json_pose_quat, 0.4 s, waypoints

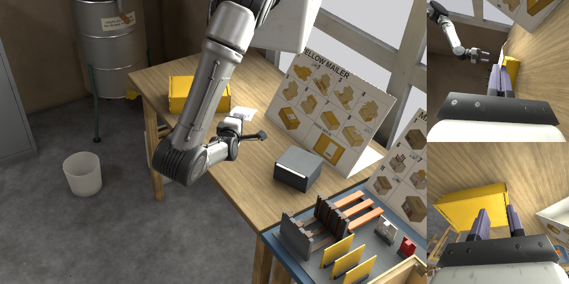R 274 -367 179, 0 0 -100, -93 -37 0, 35. L 100 -15 161, 0 -100 -6, -1 6 -100, 0. Base. Camera -185 1124 1059, 24 -72 -65, -95 -32 1
{"right": {"position": [0.274, -0.367, 0.179], "rotation": [0.000, -0.827, 0.562, 0.001], "gripper": 0.035}, "left": {"position": [0.100, -0.015, 0.161], "rotation": [0.004, 0.005, -0.729, 0.684], "gripper": 0.000}, "base": [0.000, 0.000, 0.000]}

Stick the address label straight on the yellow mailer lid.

{"right": {"position": [0.273, -0.367, 0.179]}, "left": {"position": [0.212, -0.138, 0.161], "rotation": [-0.069, 0.084, -0.738, 0.666]}}
